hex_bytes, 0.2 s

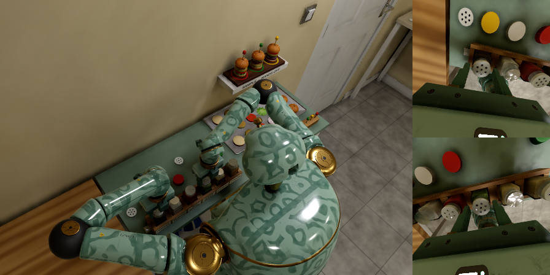R 94 1037 617, 0 100 0, 79 -1 62, 50. L -76 1037 480, 0 100 0, 78 0 62, 50. Base. Camera 1144, 7 78 62, 100 -9 0

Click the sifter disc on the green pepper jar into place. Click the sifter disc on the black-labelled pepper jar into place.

8048007BB8008008008C480E7FE7B58008008008BA800800800
